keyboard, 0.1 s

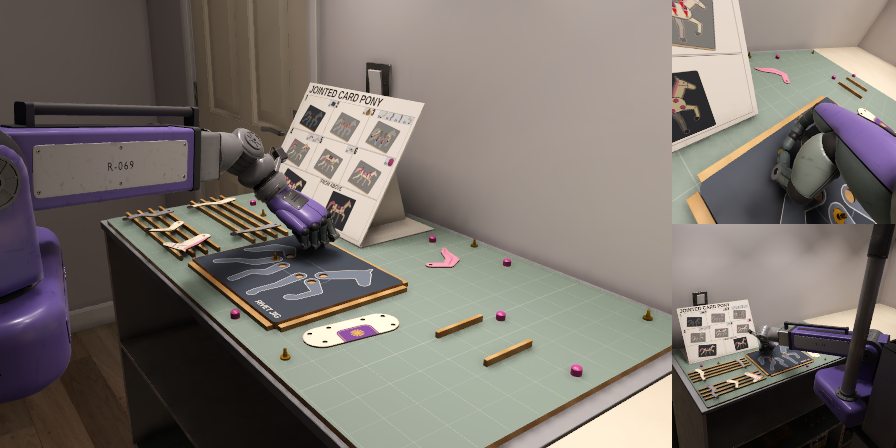R -35 430 1104, 16 95 27, 86 0 -52, 0, tips 18 39 104, 20 54 103, 7 33 73, -8 29 66, -17 31 59. Base. Camera 452, 0 33 94, 100 0 0

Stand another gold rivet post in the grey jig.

> ring -1 0 -1
